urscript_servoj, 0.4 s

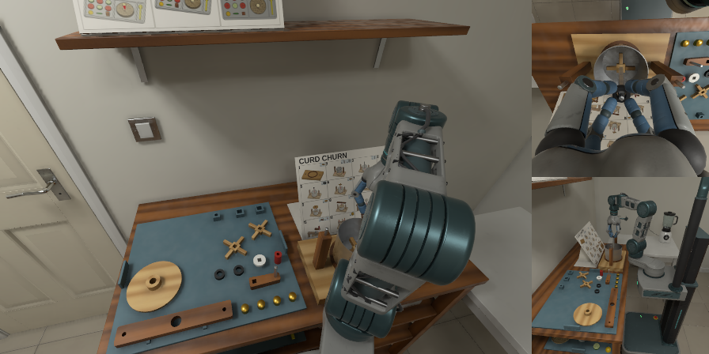R joints 32 7 -19 114 -1 86 -81, 384 -236 249, 0 0 -100, 73 68 0, 26, tips 0 -21 157, 24 0 157, 0 24 158, -22 0 157. Torso joints 584. Base. Head -13 38. Camera 24 143 709, 77 -18 -62, -23 -97 0
servoj([0.5616, 0.1217, -0.3372, 1.9816, -0.0168, 1.4968, -1.4158])
rq_move(213)
set_thumb([0.000, -0.021, 0.157])
set_index([0.024, 0.000, 0.157])
set_middle([0.000, 0.024, 0.158])
set_ring([-0.022, 0.000, 0.157])
set_torso([0.584])
set_base([0.000, 0.000, 0.0000])
set_head([-0.2285, 0.6638])

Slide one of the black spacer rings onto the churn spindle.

servoj([0.5608, 0.1185, -0.3348, 2.0705, -0.0074, 1.4054, -1.4219])
rq_move(236)
set_thumb([0.000, -0.016, 0.155])
set_index([0.017, 0.000, 0.154])
set_middle([0.000, 0.015, 0.154])
set_ring([-0.014, 0.000, 0.154])
set_base([0.000, 0.000, 0.0002])
set_head([-0.2258, 0.6626])
